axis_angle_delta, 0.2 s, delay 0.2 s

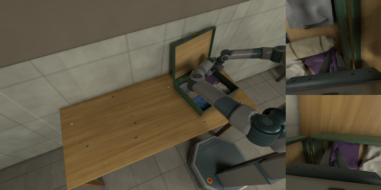R 716 -127 38, 16 18 -97, -98 -5 -17, 22. L 710 -46 38, 18 -14 -97, 98 8 17, 22. Base. Camera 60 772 1168, 51 -18 -84, -39 -92 -4

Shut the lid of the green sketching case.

right position: 1.0 0.2 1.6; rotation: 0.13 -0.99 -0.09 5.6
left position: 1.0 0.1 1.6; rotation: 0.02 -1.00 0.05 5.9
base: 0.0 0.0 0.0
